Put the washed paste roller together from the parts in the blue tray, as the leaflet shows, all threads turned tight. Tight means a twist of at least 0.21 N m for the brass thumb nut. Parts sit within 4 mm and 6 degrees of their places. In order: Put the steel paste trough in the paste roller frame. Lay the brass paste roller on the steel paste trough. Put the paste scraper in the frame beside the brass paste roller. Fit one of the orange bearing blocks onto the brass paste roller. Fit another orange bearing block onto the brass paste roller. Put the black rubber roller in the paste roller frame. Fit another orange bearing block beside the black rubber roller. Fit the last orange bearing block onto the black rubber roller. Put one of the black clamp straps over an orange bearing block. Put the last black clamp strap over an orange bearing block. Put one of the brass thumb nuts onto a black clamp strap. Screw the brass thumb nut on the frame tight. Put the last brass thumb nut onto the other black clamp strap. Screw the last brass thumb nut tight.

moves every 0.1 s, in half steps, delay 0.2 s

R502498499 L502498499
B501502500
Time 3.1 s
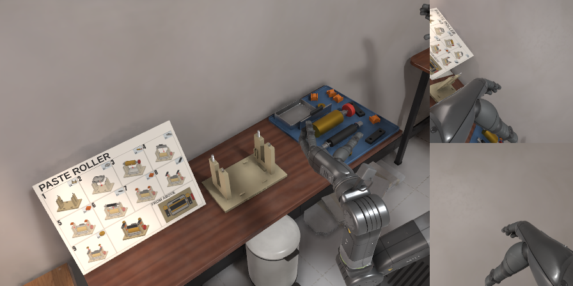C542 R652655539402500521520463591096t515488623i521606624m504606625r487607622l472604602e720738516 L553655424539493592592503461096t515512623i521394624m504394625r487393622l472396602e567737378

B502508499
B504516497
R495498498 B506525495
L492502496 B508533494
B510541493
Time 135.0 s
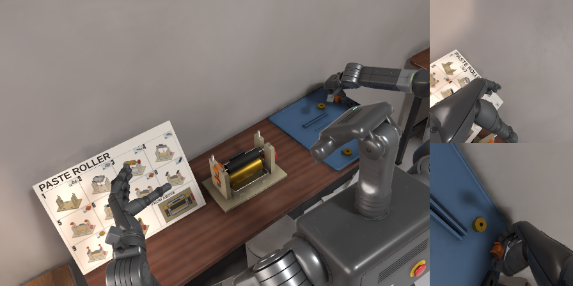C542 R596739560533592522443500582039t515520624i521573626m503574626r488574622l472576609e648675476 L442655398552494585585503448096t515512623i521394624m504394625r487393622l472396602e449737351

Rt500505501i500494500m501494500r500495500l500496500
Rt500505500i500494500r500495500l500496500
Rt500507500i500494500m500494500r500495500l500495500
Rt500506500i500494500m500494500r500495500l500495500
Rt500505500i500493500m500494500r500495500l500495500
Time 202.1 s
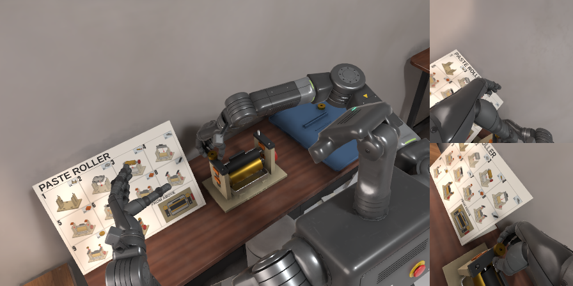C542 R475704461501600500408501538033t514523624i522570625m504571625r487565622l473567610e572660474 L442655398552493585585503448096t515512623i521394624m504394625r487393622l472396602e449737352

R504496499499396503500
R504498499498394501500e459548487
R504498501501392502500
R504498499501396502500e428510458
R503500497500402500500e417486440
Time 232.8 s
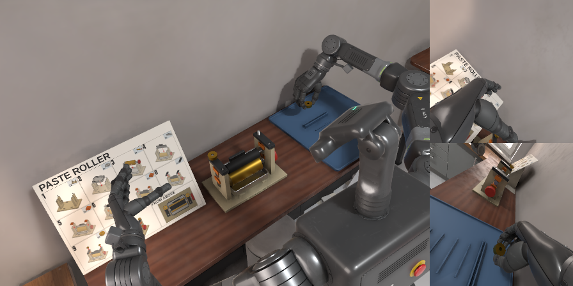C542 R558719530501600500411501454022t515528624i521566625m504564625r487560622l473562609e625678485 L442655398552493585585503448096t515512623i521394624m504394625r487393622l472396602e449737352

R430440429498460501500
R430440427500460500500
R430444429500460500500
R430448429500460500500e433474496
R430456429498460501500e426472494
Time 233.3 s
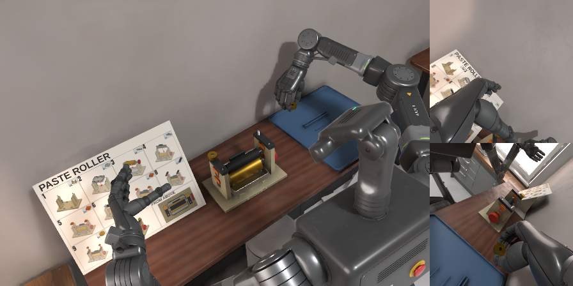C542 R541705513501600500432501427022t515528624i521566625m504564625r487560622l473562609e612673486 L442655398552493585585503448096t515512623i521394624m504394625r487393622l472396602e449737352

R432464429500460500500e425478493
R432474429500460500500e426484488
R432484429500460500500e423488485
R433490430498462501500
R437496437498464501500
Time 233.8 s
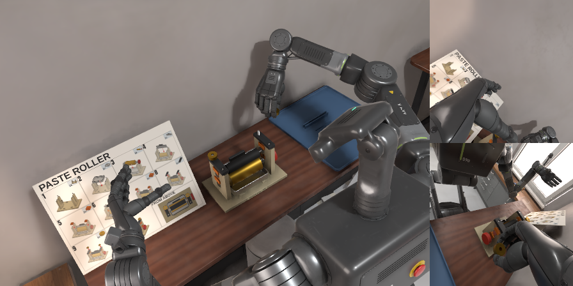C542 R524698496501600500460501409022t515528624i521566625m504564625r487560622l473562609e594667484 L442655398552493585585503448096t515512623i521394624m504394625r487393622l472396602e450737352

R449502446500470500500
R468508465501480502500
R484512480501490502500
R497508492
R501502497500498500500
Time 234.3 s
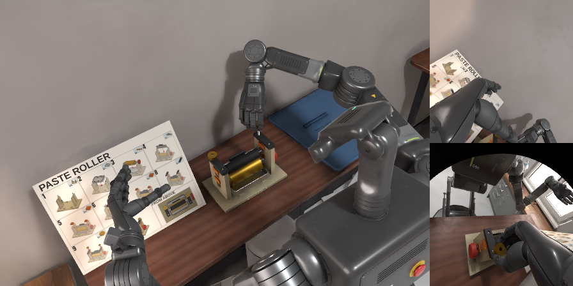C542 R512699485500600500480500402022t515528624i521566625m504564625r487560622l473562609e581668480 L442655398552493585585503448096t515512623i521394624m504394625r487393622l472396602e450737352

hold
hold
hold
hold
hold
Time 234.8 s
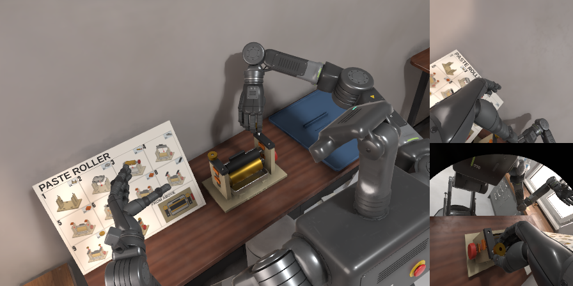C542 R512700485500600500481500402022t515528624i521566625m504564625r487560622l473562609e581669480 L442655398552493585585503448096t515512623i521394624m504394625r487393622l472396602e450737352

R506496500
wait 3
R502502499
R502508499
R504512499
R504510499
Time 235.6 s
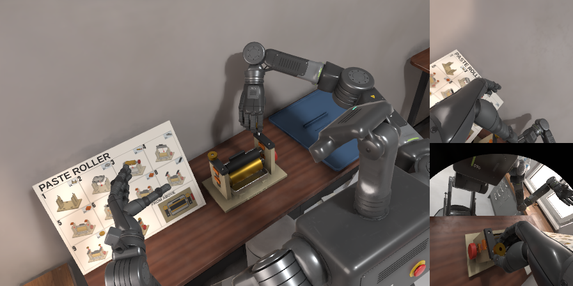C542 R512700485500600500481500402022t515528624i521566625m504564625r487560622l473562609e581669480 L442655398552493585585503448096t515512623i521394624m504394625r487393622l472396602e450737352

R504506499
hold
hold
hold
hold
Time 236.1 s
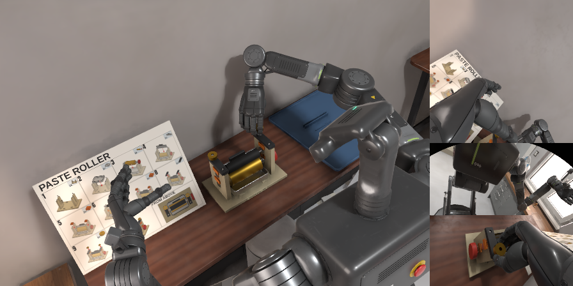C542 R512702484500600500481500402022t515528624i521566625m504564625r487560622l473562609e582670481 L442655398552493585585503448096t515512623i521394624m504394625r487393622l472396602e450737352

R504500499
R504502499
R504504499
R502504499
hold
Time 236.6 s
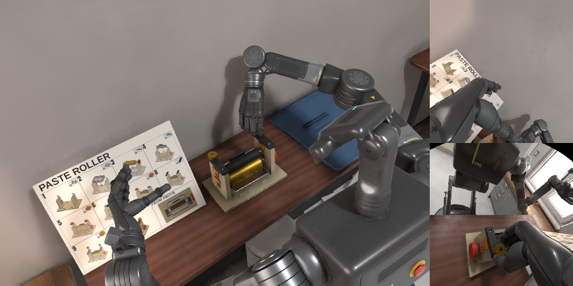C542 R512703484500600500481500402022t514528624i521566625m503564625r487560622l473562609e582670481 L442655398552493585585503448096t515512623i521394624m504394625r487393622l472396602e450737352

R504500499
hold
hold
R504496499500514500500e518496504
R504496499500532500500
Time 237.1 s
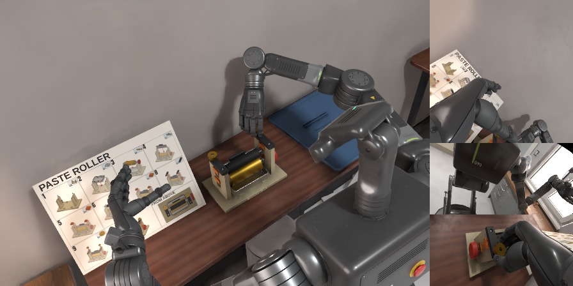C542 R512703484500600500481500402022t514528624i521566625m503564625r487560622l473562609e582671481 L442655398552493585585503448096t515512623i521394624m504394625r487393622l472396602e450737352

R504496499501566502500e572492519
R504496499501596502500
R506496498501614502500e617480514
R503496497499620503500
R503496497499614503500t504511498i499492498m501496499
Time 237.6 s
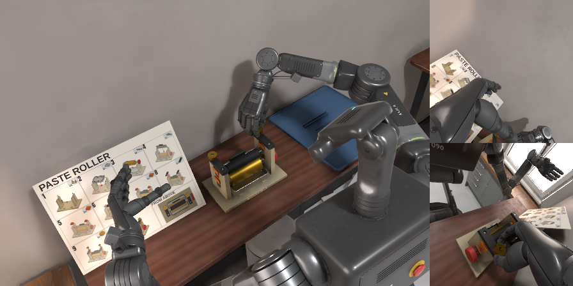C542 R512704484501600501431501428022t513529624i521566625m503564625r487560622l473562609e600669485 L442655398552493585585503448096t515512623i521394624m504394625r487393622l472396602e450737352

R501496497499608503500e568438482
R501496497501602502500
R502496495501600502500e524412466
R502496495501598502500
R501496496501598502500e481412458
